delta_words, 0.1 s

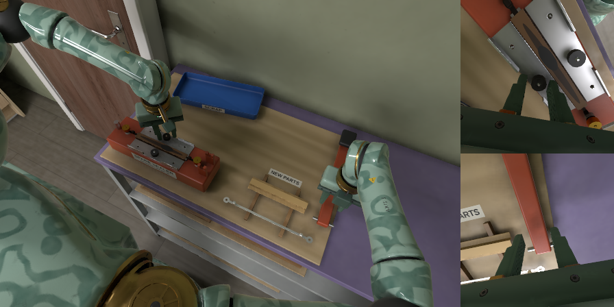R 272 671 272, 0 100 -1, 89 0 -45, 38. L -173 643 465, 0 100 0, -97 0 -24, 30. Base. Camera 739, 1 85 53, 100 -1 0

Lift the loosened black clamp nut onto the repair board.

R right 0 L right 0 cw 7 open 6 B500500500
